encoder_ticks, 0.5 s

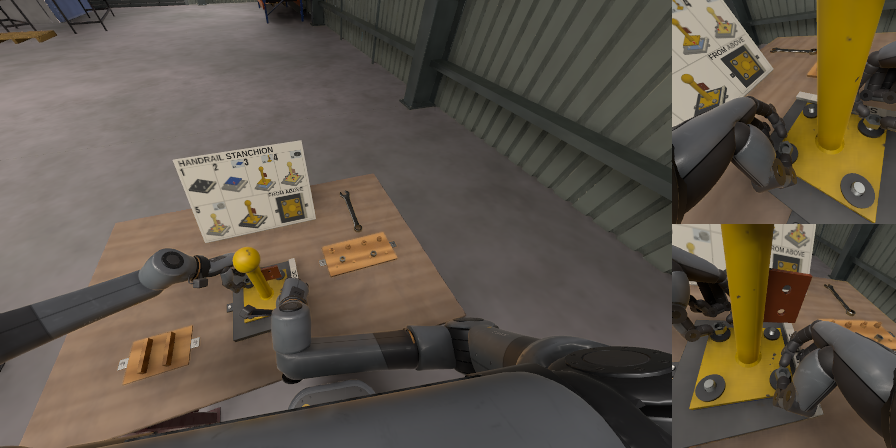R joints 20 19 -80 108 -17 -85 117, 385 100 900, 11 36 -93, 93 -37 -4, 6, tips 16 29 108, 25 58 109, 6 45 64, -14 43 56. L joints 32 77 -71 96 -53 23 143, 462 207 898, -23 -31 -92, -85 52 4, 12, tips 17 -26 108, 26 -66 109, 6 -44 75, -13 -40 66. Torso joints 774. Base. Camera 126 -11 1524, 64 -9 -77, -14 -99 0
2279,2261,1142,3277,1852,1078,3379,6,16,29,108,25,58,109,6,45,64,-14,43,56,2407,2922,1240,3136,1440,2315,3671,12,17,-26,108,26,-66,109,6,-44,75,-13,-40,66,774,0,0,2048

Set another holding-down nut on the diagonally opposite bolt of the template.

2278,2260,1143,3279,1853,1077,3377,9,17,26,108,25,60,109,6,44,64,-13,43,56,2408,2922,1240,3136,1440,2315,3671,12,17,-26,108,25,-67,109,6,-44,75,-13,-41,66,774,0,0,2048
